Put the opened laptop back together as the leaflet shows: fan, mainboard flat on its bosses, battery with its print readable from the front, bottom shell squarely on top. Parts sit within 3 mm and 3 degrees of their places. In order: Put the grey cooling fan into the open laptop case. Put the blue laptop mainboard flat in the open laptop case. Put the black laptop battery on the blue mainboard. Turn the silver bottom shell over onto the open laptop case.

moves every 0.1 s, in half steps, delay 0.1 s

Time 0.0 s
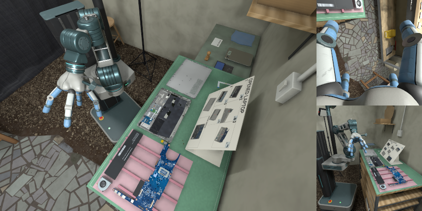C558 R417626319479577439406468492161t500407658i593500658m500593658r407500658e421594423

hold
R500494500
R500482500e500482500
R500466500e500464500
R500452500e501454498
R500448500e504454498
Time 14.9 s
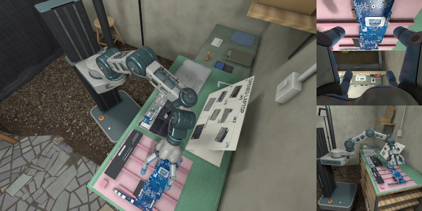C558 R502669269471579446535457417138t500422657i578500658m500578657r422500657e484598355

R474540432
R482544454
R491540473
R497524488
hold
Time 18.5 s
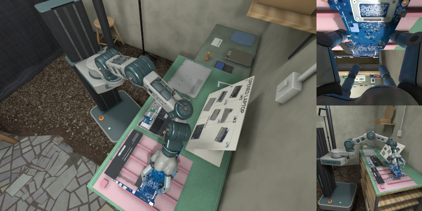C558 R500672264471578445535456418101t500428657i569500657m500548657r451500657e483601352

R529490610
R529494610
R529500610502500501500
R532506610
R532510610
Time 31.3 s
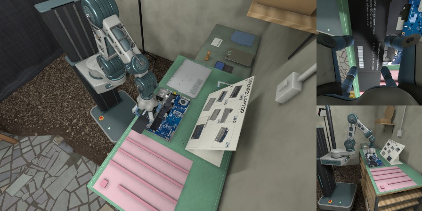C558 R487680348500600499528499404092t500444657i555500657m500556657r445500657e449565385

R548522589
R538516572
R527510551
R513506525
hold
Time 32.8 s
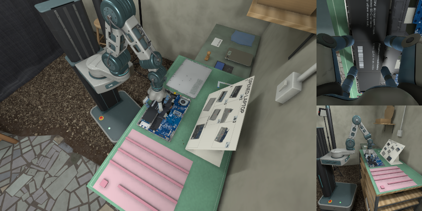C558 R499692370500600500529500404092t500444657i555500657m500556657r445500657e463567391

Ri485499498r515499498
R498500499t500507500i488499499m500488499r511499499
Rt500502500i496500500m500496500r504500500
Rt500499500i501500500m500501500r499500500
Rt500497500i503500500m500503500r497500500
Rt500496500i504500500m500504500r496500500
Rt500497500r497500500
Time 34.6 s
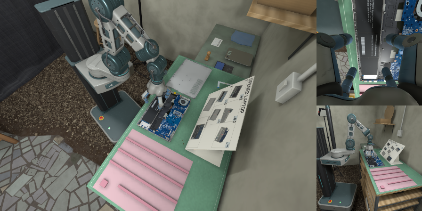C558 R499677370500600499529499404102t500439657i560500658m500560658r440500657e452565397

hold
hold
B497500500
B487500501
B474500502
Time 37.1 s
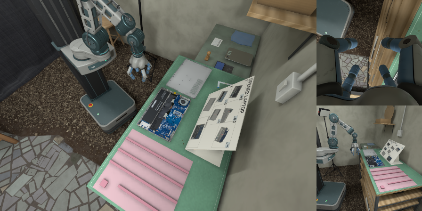C558 R473676417499600499551500414074t500454657i547500658m500547658r453500658e421565439

R565496531501462498500t500512500i487500500m500487500r512500500
R565496531501462498500t500503499i494500498m500494498r506500498
R562498532501462498500t500512496i481500494m500481494r519500494
R563500533500462500500t500503500i495500499m500495499r505500499
R565502531498462499500t500512496i483500494m500483494r517500494
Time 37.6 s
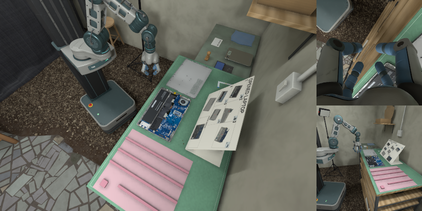C558 R490675426500600500578500437041t500469655i529500655m500529655r471500655e432568440

R563504530500462497500t500497502i505500503m500505503r495500503
R562506532501462498500
R563508530500462500500t500494503
R565510531500462500500
R563512530501464498500
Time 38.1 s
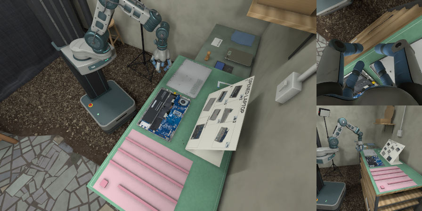C558 R507677434499600500595501468043t500468657i530500657m500531657r469500657e445574442

R563516530500464497500
R565518531500462497500i501500500
R563518533501462498500
R563518530501464498500
R562520529500464497500
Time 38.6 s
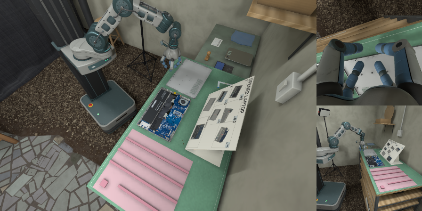C558 R524681442499600500600501502045t500468657i532500657m500531657r469500657e458584446

R556526529500466497500
R536534519498478499500
R515538507
R504526501501498498500
R500510500
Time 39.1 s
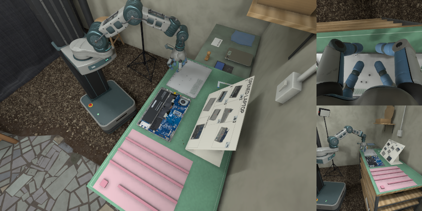C558 R534689447499600500597501522045t500468657i532500657m500531657r469500657e468596449

hold
hold
R500512500
R497522500498500499500
R488520506
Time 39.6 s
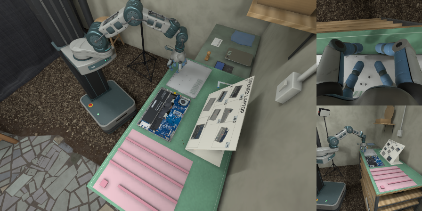C558 R534691447500600500597500523045t500468657i532500657m500531657r469500657e468597449

R479510514
R471502518
R469502519
R468500521
R468500521
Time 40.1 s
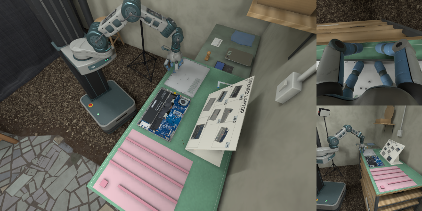C558 R528694451501600500597499523045t500468657i532500657m500532657r468500657e466593450

R467502519498500499500
R465502521495500493500
R469504519491500485500
R475506516488500480500
R477506513485500478500
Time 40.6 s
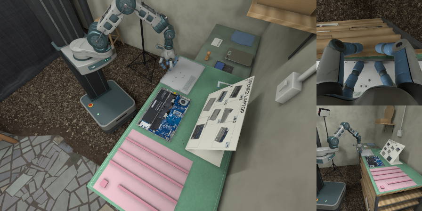C558 R520694456509599495597493523045t500468657i532500657m500532657r468500657e459585454

R479506514485500478500
R479508514486500476500
R480508512486502476500
R480508512485502478500
R480508512485500478500
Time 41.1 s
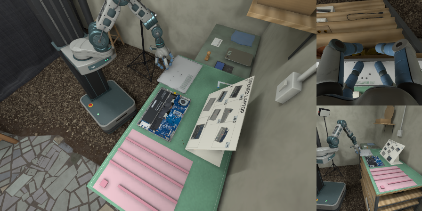C558 R515696459530594482594475524045t500468657i532500657m500532657r468500657e452579462

R483508512486500479500
R487506507490500484500
R493504505
hold
R499502502500500500500
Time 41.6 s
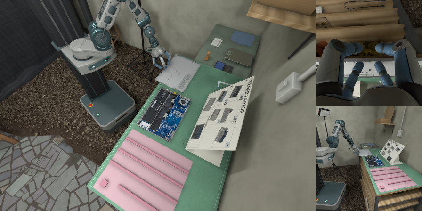C558 R513696461543586474589464527045t500468657i532500657m500532657r467500658e450579471

hold
hold
R500502500
R500502500498500499500
R501500498495500493500
R505498497492500488500t500501500i499500500m500498500r502500500
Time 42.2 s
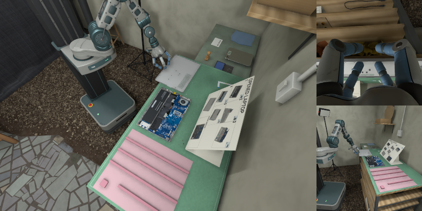C558 R513697461543586473589464528045t500468657i532500657m500532658r467500658e450579471

R508498496489500481500t500504499i494500498m500494498r506500498
R508500493486500476500t500507497i489500496m500489496r511500496
R508504493484500475500t500509497i487500495m500487495r513500495
R509506495484500475500t500498501i503500501m500502501r498500501
R511506493484500475500t500496502i506500503
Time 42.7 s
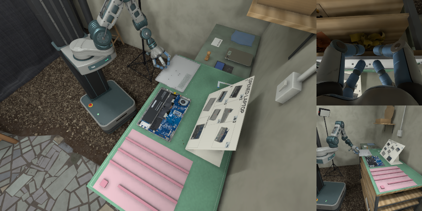C558 R515697459557574465582453532030t500474655i523500654m500523655r476500655e452583480

R508504493483500473500t500496502i506500503m500506503r494500503
R509504495483498473500t500499501i503500502m500504502r497500502
R509504495484498475500
R507504495488500480500t500503499i495500499m500495499r504500499
R505504497490500484500t500501500i499500500m500499500r501500500
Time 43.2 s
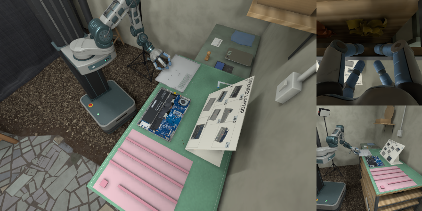C558 R518697458572554457569440541039t500471657i529500657m500529657r471500657e458598496

hold
R500500500498500496500m500502501r498500501
hold
R498500499t500505500i496500500m500496500r504500500
Rm500495500r505500500
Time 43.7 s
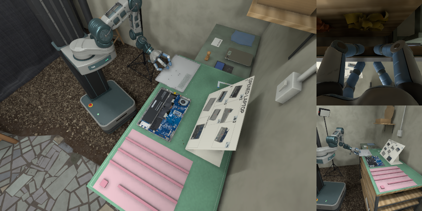C558 R519697457576547454565437543037t500472657i527500657m500528658r472500658e459605501

Rt500505500m500495500r505500500
Rt500505500i496500500m500495500r505500500
Rt500505500i496500500m500495500r505500500
Rt500505500i496500500m500495500r505500500
Rt500505500i496500500m500495500r505500500
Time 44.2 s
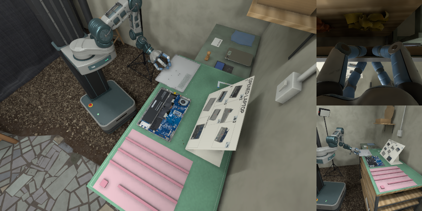C558 R519698457576547454565437543023t500480658i522500657m500521658r479500658e459605501

Rt500505500i496500500m500495500r505500500
Rt500505500i496500500m500495500r505500500
Rt500505500i496500500m500495500r505500500
Rt500500499i496500500m500499500r503500500
Rt500499499i496500500r500500499
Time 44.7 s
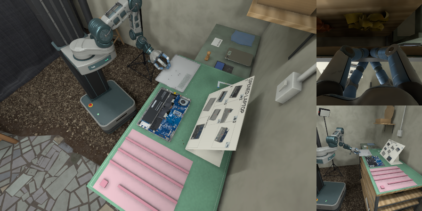C558 R518698457576547454565437543010t500486658i516500657m500515658r485500658e459605501

Rt500506497i494500497m500492496r508500496
Rt500517492i481500488m500477487r523500487
Rt500525486i469500478m500465476r535500476
Rt500526483i465500473m500462471r538500471
Ri466500474r537500472
Rm500464472
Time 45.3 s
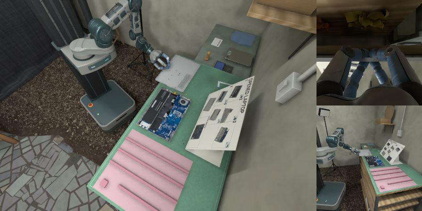C558 R519697457576545454564437544005t500488657i513500656m500512657r488500657e459606501

Rr535500473
hold
hold
R501480498502500504500
R504452498500500500500
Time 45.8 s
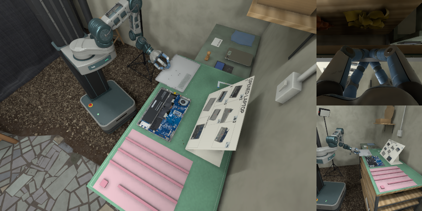C558 R519697457577544453563436544005t500488657i513500656m500512657r488500657e459607502

R511424493500500497500
R518406487497500495500m500466474r533500475
R522394482493500489500
R521392481494500485500
R512388482500502484500t500522485i470499476
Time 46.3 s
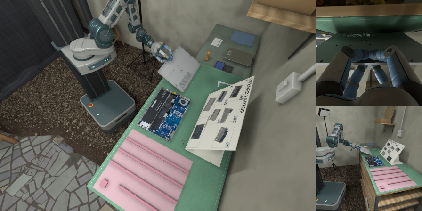C558 R523674454580536452558434547001t500490655i510500655m500510656r490500656e454592495

R501390480505506484500
R491400473515508481500
R489418466523510478500
R488434460528512474500
R488448460530512475500
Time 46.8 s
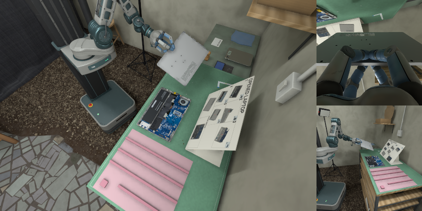C558 R522648447582529451549420534001t500490655i510500655m500510656r490500656e440574480

R489460463530510478500
R489468463530510478500
R489474463530510478500t500522486i470499477r533499475e477490456
R489478463530510478500e479494453
R488482460530510478500e479496453
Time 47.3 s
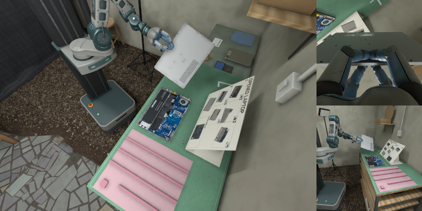C558 R519639437583527451533406504001t500490655i510500655m500510656r490500656e431568467

R490486461530510478500e482498455
R489490463532510479500e482498458
R488490460532510479500e480496461
R487492462532510479500e482496462
R489494463532508479500e482498462
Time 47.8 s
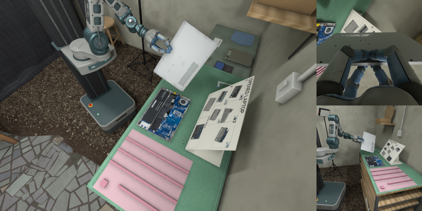C558 R516636428583526451516404476001t500490655i510500655m500510656r490500656e425567455

R487496462532508479500i470499477r532499475e482500462
R487496462532510479500i470499477r532499475e482502462
R489496463532510479500i470499477r532499475e482502462
R489498463533510481500i470499477r533499475e479502463
R489500463533508481500i470499477r533499475e477502464
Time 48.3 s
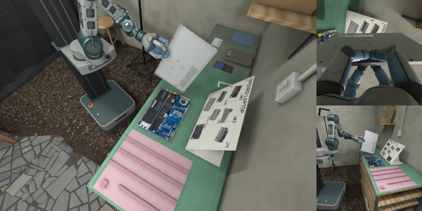C558 R513635417583526451494417445001t500490655i510500655m500510656r490500656e420567445

R489498463532508479500i470499477m499467474r533499475e476502466
R489498463532508479500i470498477r532498475e476506466
R487498462531510481500i470498477r532498475e472502468
R486500460532510482500i470498477r532498475e475504470
R490500464533508481500i470498477r533498475
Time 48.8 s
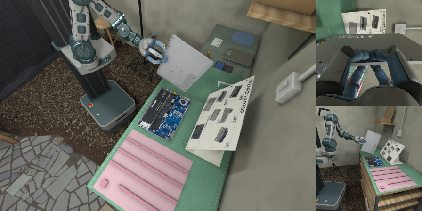C558 R509635406584526452475439424001t500490655i510500655m500510656r490500656e414568436

R487498462532508479500i470498477r532498475
R487502462531508481500i470498477r532498475
R489502463532510482500i470498477r532498475
R487500462533510481500i470498477m499466473r533498475
R487502462533510481500i470498477m499466473r533498475
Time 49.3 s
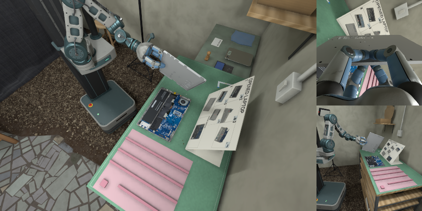C558 R507635396584526452460470413001t500490655i510500655m500510656r490500656e408568429

R489504463532510482500i470498477m499466473r532498475
R489506463532508482500i470498477m499466473r532498475
R489506463533508481500i470498477m499466473r532498475
R487508462533510481500i470498477m499466473r532498475
R489510463532510482500i470498477m499466473r533498475
